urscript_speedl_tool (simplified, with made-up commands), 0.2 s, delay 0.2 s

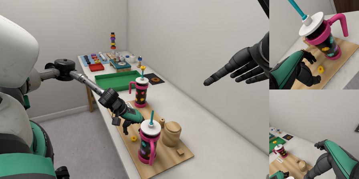R 230 162 339, -33 82 47, 82 0 58, 96, tips 15 -12 123, 21 106 124, 4 106 125, -13 107 122, -28 104 102. L 17 523 472, -2 100 4, -98 -1 -20, 49, tips 15 -15 124, 24 -78 125, 6 -78 125, -10 -40 66, -21 -39 60. Camera 593, 2 53 85, 100 -4 0

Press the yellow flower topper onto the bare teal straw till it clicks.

right: speedl(in_tool([0.000, 0.000, 0.000, 0.00, 0.00, 0.00]), a=5)
right: rq_move(0)
right: set_thumb([0.000, 0.000, 0.000])
right: set_index([0.000, 0.000, 0.000])
right: set_middle([0.000, 0.000, 0.000])
right: set_ring([0.000, 0.000, 0.000])
right: set_little([0.000, 0.000, 0.000])
left: speedl(in_tool([0.001, 0.001, 0.013, 0.00, 0.00, 0.00]), a=5)
left: rq_move(126)
left: set_thumb([0.000, 0.000, 0.000])
left: set_index([0.000, 0.000, 0.000])
left: set_middle([0.000, 0.000, 0.000])
left: set_ring([0.000, 0.000, 0.000])
left: set_little([0.000, 0.000, 0.000])
